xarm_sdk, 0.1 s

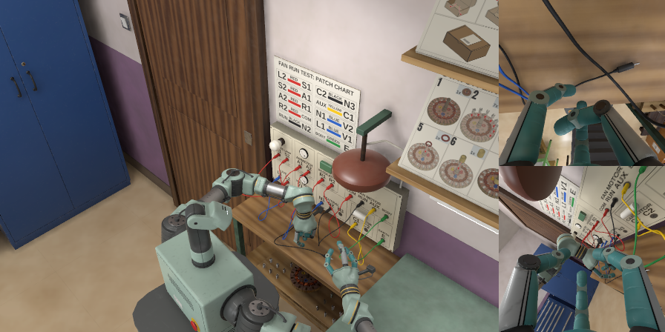R 490 -95 235, 52 84 15, 8 12 -99, 40, tips 0 -28 146, 24 14 147, -24 14 147. L 537 127 55, 3 -4 -100, 54 -84 5, 28, tips 0 -28 102, 17 -10 146, -16 -10 146. Base. Camera -364 -879 1551, 43 65 -63, 80 -59 -7
right.set_servo_cartesian([490.1, -95.4, 235.4, -81.6, -0.2, -32.0])
right.set_gripper_position(240)
right.move_thumb(0.0, -28.5, 146.3)
right.move_index(23.9, 13.8, 146.6)
right.move_middle(-24.4, 14.1, 146.5)
left.set_servo_cartesian([536.8, 127.0, 54.7, 177.0, 0.0, 32.6])
left.set_gripper_position(170)
left.move_thumb(0.0, -28.4, 102.4)
left.move_index(16.9, -9.5, 146.5)
left.move_middle(-16.3, -9.6, 146.4)
base.move(0.0, 0.0, 0.0)

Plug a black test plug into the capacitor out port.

right.set_servo_cartesian([489.6, -98.3, 234.1, -82.0, 0.2, -32.0])
right.set_gripper_position(242)
right.move_index(23.8, 13.7, 146.6)
right.move_middle(-24.3, 14.0, 146.6)
left.set_servo_cartesian([537.4, 127.4, 51.6, 177.2, -0.4, 32.0])
left.set_gripper_position(168)
left.move_index(16.9, -9.1, 146.5)
left.move_middle(-16.9, -10.0, 146.3)
